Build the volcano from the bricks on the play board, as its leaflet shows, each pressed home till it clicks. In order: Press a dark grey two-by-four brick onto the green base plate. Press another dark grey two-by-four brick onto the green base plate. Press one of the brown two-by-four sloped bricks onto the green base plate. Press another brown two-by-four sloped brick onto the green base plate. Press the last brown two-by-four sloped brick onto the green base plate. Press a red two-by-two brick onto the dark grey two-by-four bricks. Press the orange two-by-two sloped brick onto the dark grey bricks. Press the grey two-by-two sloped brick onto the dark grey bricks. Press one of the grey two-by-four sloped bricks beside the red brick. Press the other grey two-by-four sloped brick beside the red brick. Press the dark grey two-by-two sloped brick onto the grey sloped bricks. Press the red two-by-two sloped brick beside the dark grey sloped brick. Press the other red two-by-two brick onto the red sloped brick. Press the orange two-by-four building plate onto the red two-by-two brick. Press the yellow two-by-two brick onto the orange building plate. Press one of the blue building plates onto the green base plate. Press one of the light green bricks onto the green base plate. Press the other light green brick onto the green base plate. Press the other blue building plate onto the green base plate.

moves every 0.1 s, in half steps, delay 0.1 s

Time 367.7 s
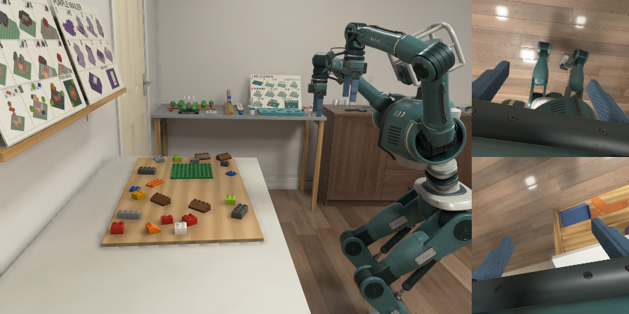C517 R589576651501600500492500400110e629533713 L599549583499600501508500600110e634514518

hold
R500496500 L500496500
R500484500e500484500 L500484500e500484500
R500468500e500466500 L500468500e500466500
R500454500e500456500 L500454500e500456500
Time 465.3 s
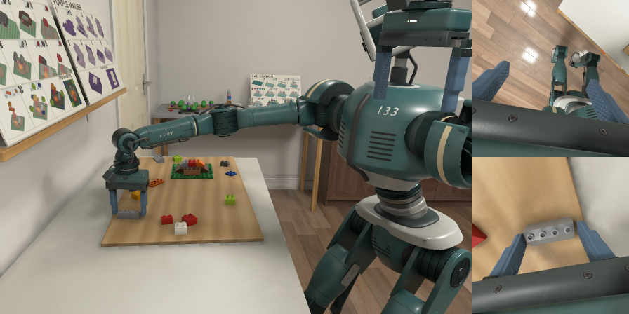C517 R426626503500600500400500505072e492563538 L565525395499600500454500589110e629505374

hold
hold
hold
R500484500
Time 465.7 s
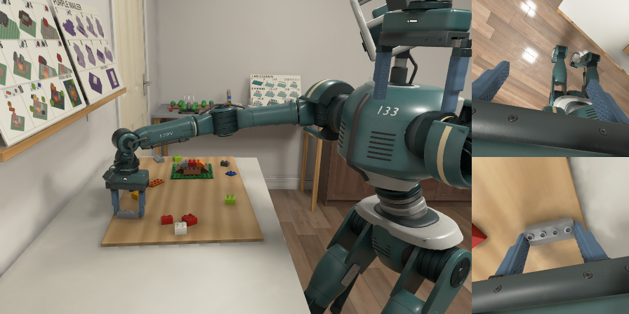C517 R426625503500600500400500505063e492563538 L565525395499600500454500589110e629505374

R500462500
R500444500
R500442500
R500456500
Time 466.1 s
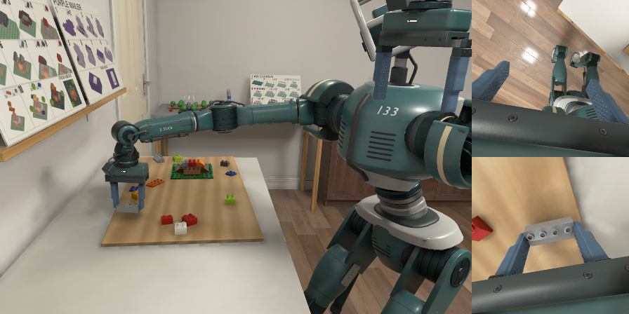C517 R426619503500600500400500505063e492560540 L565525395499600500454500589110e629505374

hold
R500496500
hold
hold
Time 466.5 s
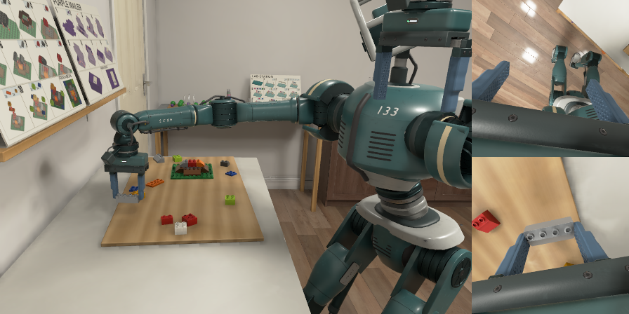C517 R426613503500600500400500505063e491557540 L565525395499600500454500589110e629505374

B499499501
B497495502
B494489503
B492484505
B489479507
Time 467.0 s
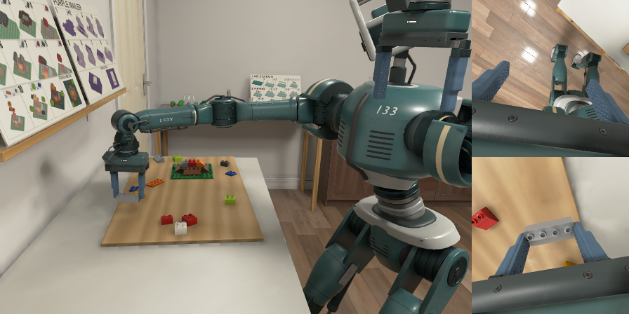C517 R426613505500600500400500505063e491557542 L566525398499600500453500588110e630505376

B487475509
B484471510
B483468511
B482465512
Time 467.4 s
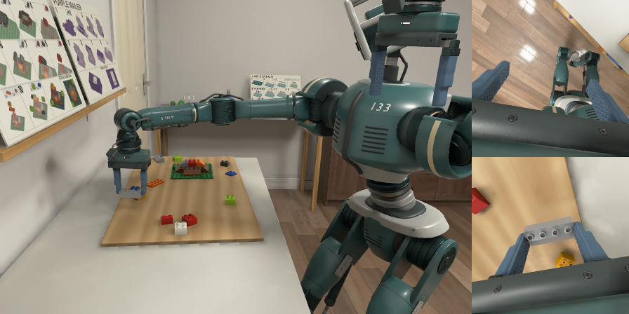C517 R426613513500600500400500502063e490557551 L568525409499600500451500587110e633505389

B481464513
B480463513
B480463513
B481464513
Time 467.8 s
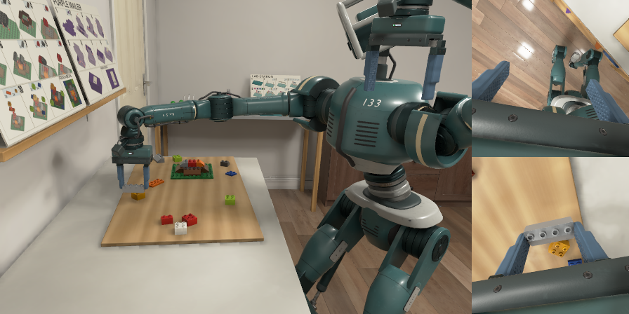C517 R425613526500600500400500498063e487557567 L572525428499600500447500585110e637505412

B482465512
B483467511
B484470511
B486474510
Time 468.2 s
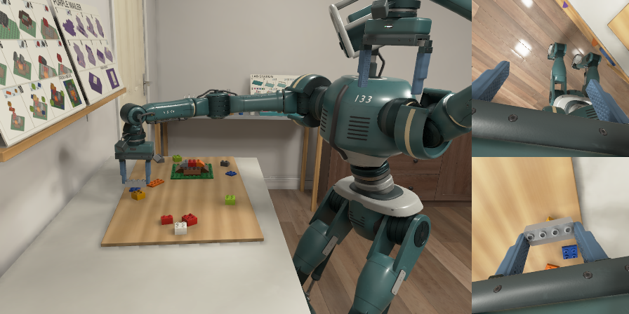C517 R424613535500600500400500494063e485557579 L574525443499600500444500583110e640505429

B488478508
B491483506
B493488504
B496493502
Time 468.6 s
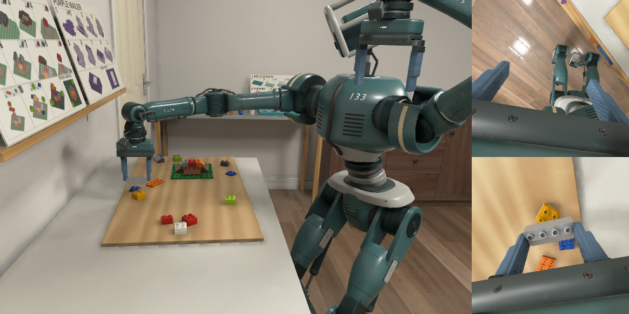C517 R423613540500600500400500492063e483557585 L575525451499600500442500582110e641505438

hold
hold
hold
hold
